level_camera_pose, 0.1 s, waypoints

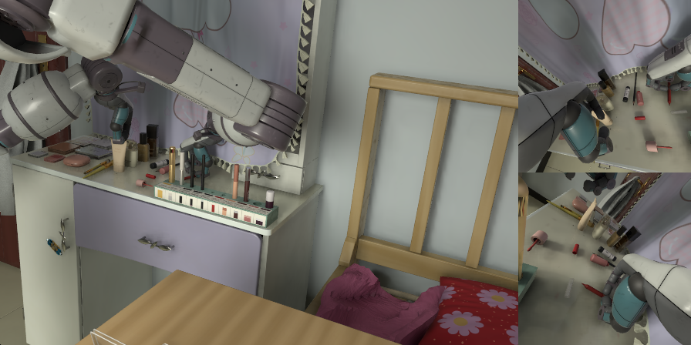R -148 550 1507, 8 99 10, -70 -1 71, 0, tips 24 45 133, 28 69 135, 9 54 81. L -359 439 1440, 0 100 0, 3 0 -100, 8, tips 24 -38 133, 26 -78 135, 9 -54 93. Base. Camera 551, 3 33 94, 100 -8 0
R463637627508599510430499571000t500500500i500500500m500500500 L410610610500600500503500400008t500500500i500500500m500500500 B500500500

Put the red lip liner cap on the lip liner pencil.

R463632624508599510430499571000t501508497i502492496m500501498 L415607611500600501501501400007i500501500m500500501
